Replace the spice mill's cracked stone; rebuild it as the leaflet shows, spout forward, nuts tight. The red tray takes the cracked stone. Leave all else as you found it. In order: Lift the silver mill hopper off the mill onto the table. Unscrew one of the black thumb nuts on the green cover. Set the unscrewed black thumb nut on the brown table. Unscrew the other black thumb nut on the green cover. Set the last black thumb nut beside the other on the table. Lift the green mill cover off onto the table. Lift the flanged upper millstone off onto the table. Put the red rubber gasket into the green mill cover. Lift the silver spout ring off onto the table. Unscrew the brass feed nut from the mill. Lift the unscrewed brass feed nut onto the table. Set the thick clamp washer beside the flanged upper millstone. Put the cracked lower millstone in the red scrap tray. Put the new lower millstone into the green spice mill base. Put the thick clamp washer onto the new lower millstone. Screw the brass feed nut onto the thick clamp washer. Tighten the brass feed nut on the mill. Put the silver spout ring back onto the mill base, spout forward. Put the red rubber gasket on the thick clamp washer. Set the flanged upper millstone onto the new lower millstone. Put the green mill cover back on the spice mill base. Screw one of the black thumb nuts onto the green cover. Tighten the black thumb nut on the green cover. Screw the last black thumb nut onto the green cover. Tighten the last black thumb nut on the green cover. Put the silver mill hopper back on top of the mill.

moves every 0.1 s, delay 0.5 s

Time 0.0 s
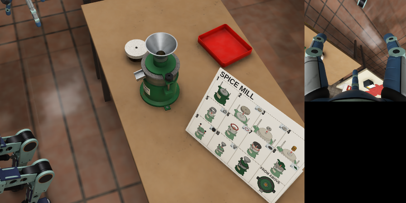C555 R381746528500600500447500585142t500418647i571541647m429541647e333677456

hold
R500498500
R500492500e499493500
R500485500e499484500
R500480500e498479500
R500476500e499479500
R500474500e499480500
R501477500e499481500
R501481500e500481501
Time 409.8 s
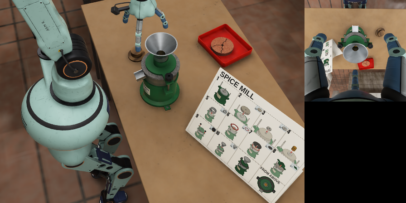C555 R490727480500600500521500598142t500418646i571541647m429541646e409646454

hold
hold
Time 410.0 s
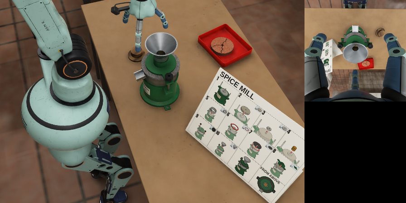C555 R490727480500600500521500598142t500418646i571541647m429541646e409646454

done
